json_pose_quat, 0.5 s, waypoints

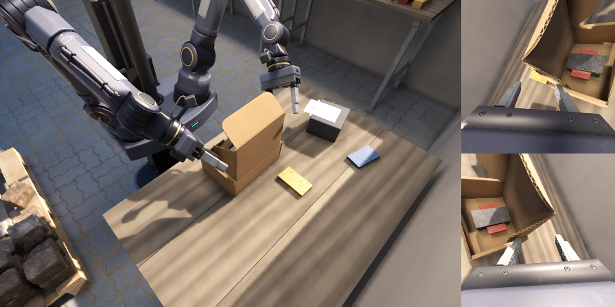R 534 -114 184, 61 45 -65, 79 -30 53, 66. L 534 151 184, 62 -44 -65, -79 -31 -53, 66. Base. Camera 840 -349 706, -45 42 -79, 69 72 -1
{"right": {"position": [0.534, -0.114, 0.184], "rotation": [0.028, 0.693, 0.589, 0.415], "gripper": 0.066}, "left": {"position": [0.534, 0.151, 0.184], "rotation": [0.033, -0.696, 0.585, -0.415], "gripper": 0.066}, "base": [0.000, 0.000, 0.000]}

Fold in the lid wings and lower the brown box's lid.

{"right": {"position": [0.542, -0.088, 0.190], "rotation": [-0.107, 0.466, 0.765, 0.432]}, "left": {"position": [0.543, 0.123, 0.190], "rotation": [-0.102, -0.469, 0.763, -0.433]}}
